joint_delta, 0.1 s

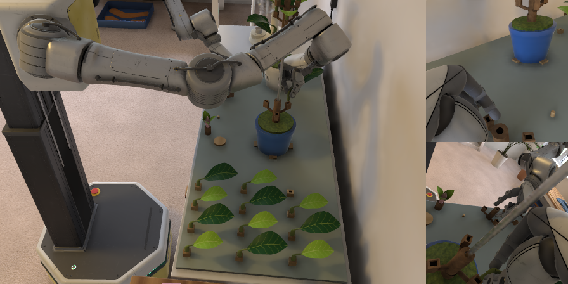R joints 77 24 -50 54 106 -98 -87, 708 -50 214, 3 2 -100, -66 75 0, 0, tips 17 39 134, 17 62 135, 7 49 68, -11 47 60. L joints 34 70 -70 127 33 -30 73, 504 178 72, -16 -44 -89, -94 34 0, 23, tips 14 -24 134, 16 -78 136, 7 -47 80, -11 -43 71. Torso joints 762. Base. Camera 509 -1104 998, -2 73 -68, 100 2 -1

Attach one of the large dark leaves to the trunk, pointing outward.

R499500500500500500500500t499508498i501493498m500500500r500499500 Lt499500500i500501500m500500500r500500499 B500500500
